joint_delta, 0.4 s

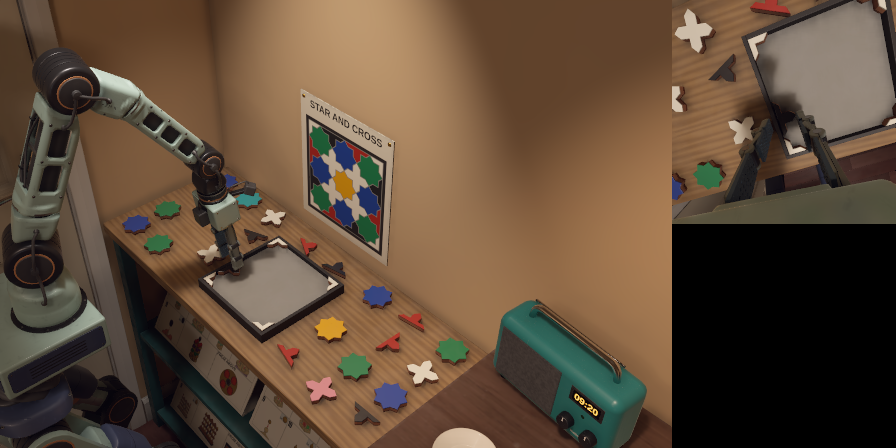R joints 21 16 14 127 -7 30 2, 434 -57 69, 14 -1 -99, -7 -100 0, 44. Torso joints 313. Base. Camera -299 -1237 1241, 52 58 -62, 75 -67 0

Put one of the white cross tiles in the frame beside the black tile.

R389494437477492552809507 B500500500
